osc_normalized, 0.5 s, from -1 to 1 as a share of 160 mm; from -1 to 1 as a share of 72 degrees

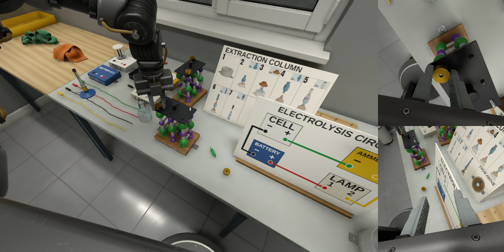R 416 -328 369, 39 67 -64, 86 -50 0, 41. L 520 215 188, -1 0 -100, 49 -87 0, 25. Base. Head 13 50. Camera 124 17 593, 62 14 -77, 22 -98 0

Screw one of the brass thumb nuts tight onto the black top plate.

[0.000, 0.000, 0.000, 0.000, 0.000, 0.000, 0.26, 0.002, -0.001, 0.000, 0.000, -0.001, -0.775, 1.00, 0.000, 0.000, 0.000, 0.000, 0.000]
